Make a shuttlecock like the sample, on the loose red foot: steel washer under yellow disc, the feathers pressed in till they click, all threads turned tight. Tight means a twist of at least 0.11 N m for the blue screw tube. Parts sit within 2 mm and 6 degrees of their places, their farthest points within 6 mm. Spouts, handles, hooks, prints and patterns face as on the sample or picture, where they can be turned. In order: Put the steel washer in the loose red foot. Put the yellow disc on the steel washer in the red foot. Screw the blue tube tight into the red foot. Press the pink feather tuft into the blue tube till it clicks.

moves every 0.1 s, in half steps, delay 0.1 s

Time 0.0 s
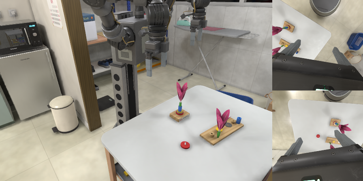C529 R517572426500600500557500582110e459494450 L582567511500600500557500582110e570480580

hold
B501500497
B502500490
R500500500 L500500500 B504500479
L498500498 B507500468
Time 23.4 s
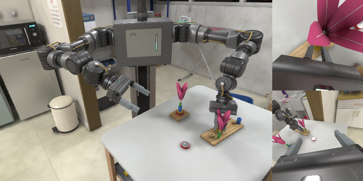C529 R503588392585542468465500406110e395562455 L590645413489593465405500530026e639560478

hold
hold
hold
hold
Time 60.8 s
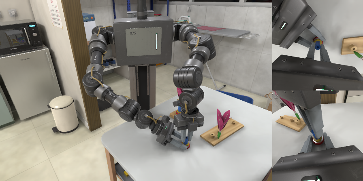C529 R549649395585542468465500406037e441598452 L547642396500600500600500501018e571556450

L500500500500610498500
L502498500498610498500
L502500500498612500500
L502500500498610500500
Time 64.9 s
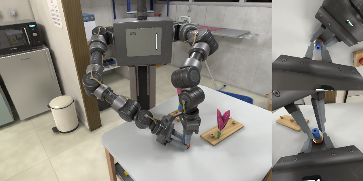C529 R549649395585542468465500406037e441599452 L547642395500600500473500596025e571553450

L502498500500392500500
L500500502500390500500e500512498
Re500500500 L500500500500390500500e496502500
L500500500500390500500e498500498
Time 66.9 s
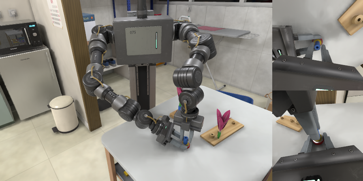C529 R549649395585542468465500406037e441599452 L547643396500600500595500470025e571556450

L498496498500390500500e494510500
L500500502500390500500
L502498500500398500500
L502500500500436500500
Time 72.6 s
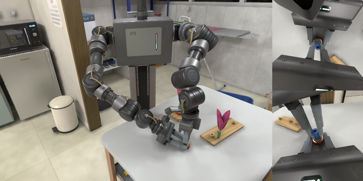C529 R549649395584542465462500408038e441599453 L547643395500600500552500586018e569547450

L500498502500512500500
L500500502500510500500
L500500500500508500500
L500498500500508500500
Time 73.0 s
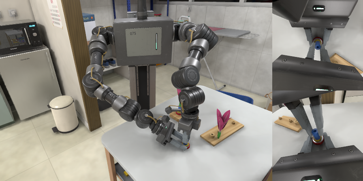C529 R549649395584542466462500407038e441599453 L547643396500600500558500582018e569546450

L500498502500510500500
L500498502500514500500
L500500502502516500500
L500500502502512500500
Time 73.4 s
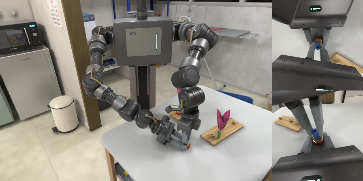C529 R549649395584542466462500407038e441599453 L547643396500600500563500577018e569546450

L500498500500506500500
hold
hold
L500500502500502500510
hold
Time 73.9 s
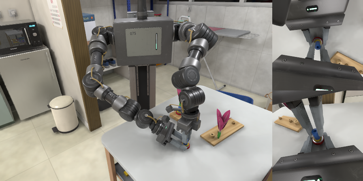C529 R549649395584542466462500407038e441599453 L547643395500600501566500575018e569546450

hold
hold
hold
hold
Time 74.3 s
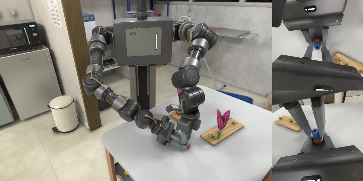C529 R549649395584542466463500407038e441599453 L547643396500600501566500575028e569546450

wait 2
L500486500
L502472504500496500500
L506468523500478500500
L513472545500460500500
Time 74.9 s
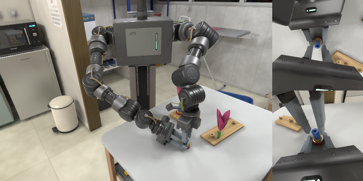C529 R549649395584542466463500407038e441599453 L547639397500600501564500577028e572541451

L523470568502448502500
L534468585502442504500
L541470589504440506500
L547474586503442512500
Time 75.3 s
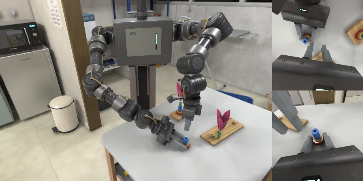C529 R549649395584542466463500407038e441599453 L553633412498600500530500595028e593534455

L558480579504448524500
L563484567503456534500
L565490545501468542500
L560498525498478546500
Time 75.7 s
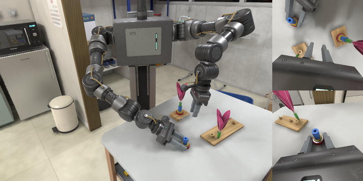C529 R549649395584542466463500407038e441599453 L565628427479598498494501600028e626537469

L554504506498484548500
L549506492496488548500
L548508478492492548500
L549510468490494547500
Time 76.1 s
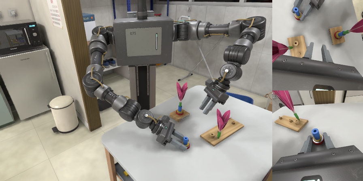C529 R549649395584542466463500407038e441599453 L576629428447584491483499598028e646550486

L552516456490494547500
L553522444490494545500
L550530430491496539500
L542534423494498532500
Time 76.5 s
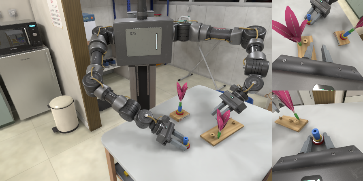C529 R549649395584542466463500407038e441599453 L588633417422561483479499598028e648563489

L519532433494498522500
L498526454497498516500
L490516475
hold
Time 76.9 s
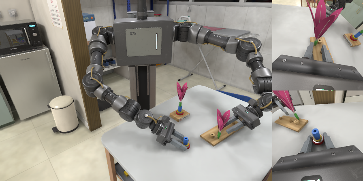C529 R549649395584542466463500407038e441599453 L591639405414547481478499598028e640574481

hold
hold
hold
L486504497
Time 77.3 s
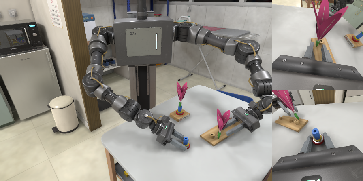C529 R549649395584542466463500407038e441599453 L591639404414547481478499598028e640574481

L474508494
L470510496
L474510496
L482506497
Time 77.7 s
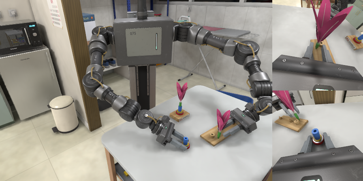C529 R549649395584542466463500407038e441599453 L586641404414547481478499598028e638575479

L488504497
hold
hold
hold
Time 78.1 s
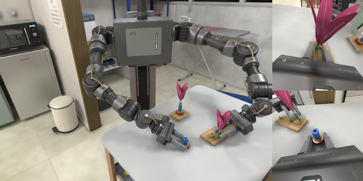C529 R549649395584542466463500407038e441599453 L584642403414547481478499598028e638576479

L500498500498500500472
hold
L500500500500500500500
hold
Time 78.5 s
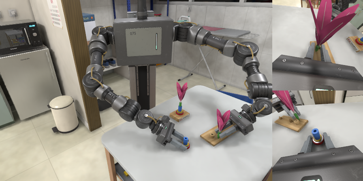C529 R549649395584542466463500407038e441599453 L584642403414547481478500598012e638576479

hold
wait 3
L500494500
L500486500
L498476500
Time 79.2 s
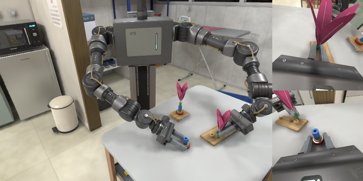C529 R549649395584542466463500407038e441599453 L584641403414547481478500598011e638575479

L496472500
L482472497
L462474493
L437476487
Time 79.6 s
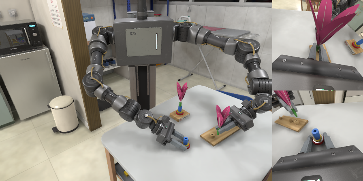C529 R549649395584542466463500407038e441599453 L580635402414547481478500598011e639572479

L415478485
L405480483
L407484483
L409488483
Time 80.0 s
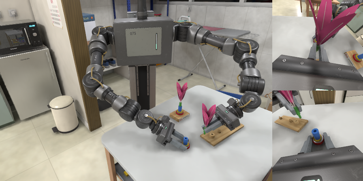C529 R549649395584542466463500407038e441599453 L561631398414547481478500598011e633572474

L413492483
L431500487
L455508490
L478508496
